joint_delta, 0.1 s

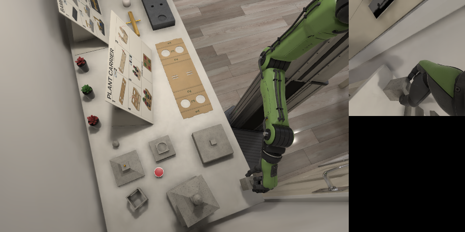R joints -16 6 111 -49 -31, 420 -214 110, 22 -40 -89, 90 45 2, 24, tips 15 20 124, 16 73 126, 6 45 63, -10 43 56. Torso joints 937. Base. Camera 532 -516 931, -38 -2 -93, -14 99 3

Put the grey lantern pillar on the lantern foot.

R426576551552587485t501520495i502480495m500500500r500500500 B500500500
